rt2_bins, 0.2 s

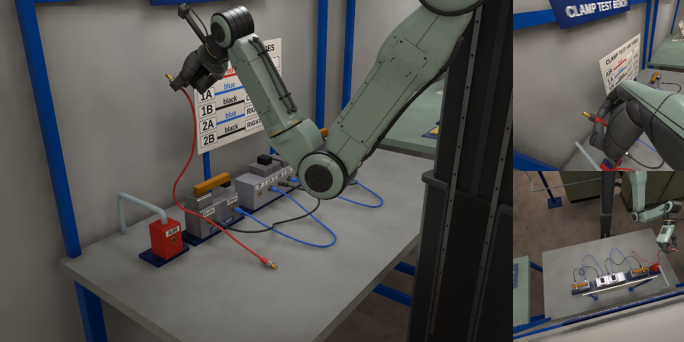R 301 -573 442, 53 -50 -68, -75 -65 -10, 0, tips 22 42 128, 25 68 130, 8 54 76, -13 51 67. Base. Camera 777 468 689, -52 -77 -38, -82 57 -2

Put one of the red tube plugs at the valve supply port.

0 101 127 122 128 128 128 254 128 128 128 128 128 128 128 128 128 128 128 128 128 128 128
